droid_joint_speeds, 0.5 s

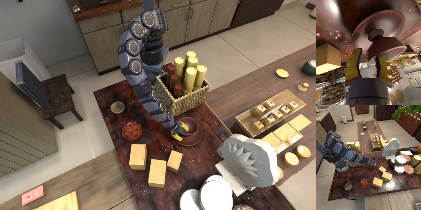R joints 49 16 33 26 -26 9 -53, 240 -313 984, 49 16 -86, 32 88 34, 30. Camera 225 -633 1666, -17 53 -83, 96 29 0

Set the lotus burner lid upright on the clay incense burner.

[0.04, -0.02, -0.03, 0.01, 0.00, 0.01, 0.05, 0.55]
